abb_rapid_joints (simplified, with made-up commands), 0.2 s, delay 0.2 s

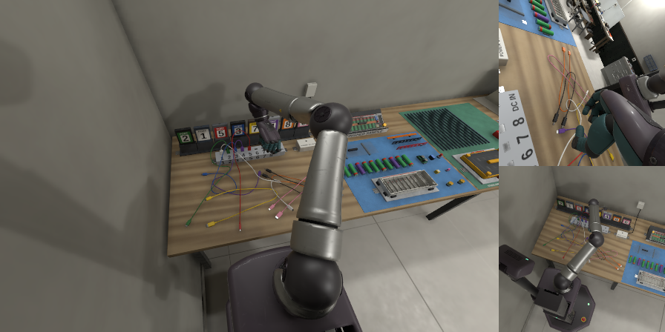R joints 24 67 52 59 134 -111 -17, 561 -46 129, -11 20 -97, -83 -55 -2, 12, tips 17 28 107, 17 66 108, 6 43 74, -10 41 66, -22 39 59. Torso joints 683. Base. Camera 17 139 762, 60 -12 -79, -19 -98 0
MoveAbsJ [24.3,66.9,52.4,59.0,133.6,-111.2,-17.4], v10, fine, tool0;
g_MoveTo 11.9;
Set_thumb [17.3,27.9,106.6];
Set_index [17.3,66.4,107.7];
Set_middle [6.4,43.1,73.9];
Set_ring [-10.0,40.7,65.6];
Set_little [-21.8,39.4,59.2];
Set_torso [683.3];
Set_base [0.0,0.0,0.0];

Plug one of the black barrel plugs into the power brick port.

MoveAbsJ [25.4,61.0,52.0,74.3,121.8,-101.8,-23.7], v400, fine, tool0;
g_MoveTo 12.3;
Set_thumb [16.7,27.1,106.6];
Set_index [17.1,66.4,107.6];
Set_middle [6.4,43.6,73.2];
Set_ring [-10.0,40.8,65.3];
Set_little [-21.7,39.6,59.1];
Set_base [-0.1,-0.1,0.0];
